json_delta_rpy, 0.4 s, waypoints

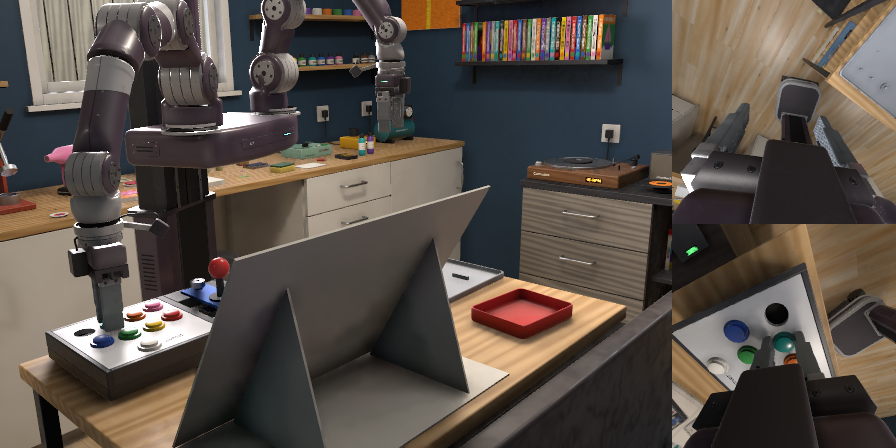R 193 -631 879, 0 -1 -100, -83 56 -1, 32. L 379 192 1087, 0 0 -100, 0 -100 0, 94. Base. Camera 886 -1358 1263, -38 89 -25, 92 39 -3

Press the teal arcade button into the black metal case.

{"right": {"position": {"x": 0.2, "y": -0.8, "z": 3.4}, "rotation": {"roll": 0.2, "pitch": 0.1, "yaw": 0.0}, "grip": 0.00}, "left": {"position": {"x": 1.0, "y": -2.9, "z": 0.5}, "rotation": {"roll": 0.1, "pitch": 0.0, "yaw": 0.0}}, "base": {"forward": 0.1, "left": 0.0, "turn_left": 0.0}}
